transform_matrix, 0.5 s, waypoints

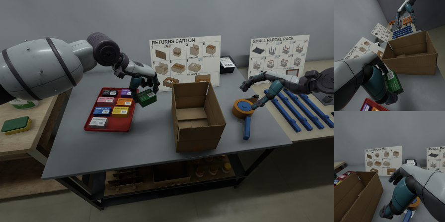R 627 -420 282, 5 64 -77, 100 -7 1, 91, tips 21 2 154, 30 114 155, 6 113 154. L 695 9 279, -6 0 -100, -48 88 3, 44, tips 21 -13 153, 21 -99 155, 9 -56 78. Base. Head -8 49. Camera 174 -10 755, 66 -9 -75, -13 -99 0
right matrix: 0.043 0.998 0.051 0.627 0.767 -0.065 0.638 -0.420 0.640 0.012 -0.769 0.282; gripper: 0.091; thumb: 0.021 0.002 0.154; index: 0.030 0.114 0.155; middle: 0.006 0.113 0.154
left matrix: -0.878 -0.475 -0.055 0.695 -0.476 0.879 0.002 0.009 0.047 0.028 -0.998 0.279; gripper: 0.044; thumb: 0.021 -0.013 0.153; index: 0.021 -0.099 0.155; middle: 0.009 -0.056 0.078
base: 0.000 0.000 0.000
head: -0.131 0.847

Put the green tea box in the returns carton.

right matrix: 0.054 0.998 0.044 0.628 0.763 -0.069 0.642 -0.420 0.644 -0.001 -0.765 0.282; gripper: 0.090; middle: 0.006 0.113 0.155
left matrix: -0.448 -0.892 -0.056 0.670 -0.893 0.450 -0.027 -0.147 0.050 0.038 -0.998 0.318; gripper: 0.029; thumb: 0.022 -0.027 0.152; index: 0.023 -0.084 0.153
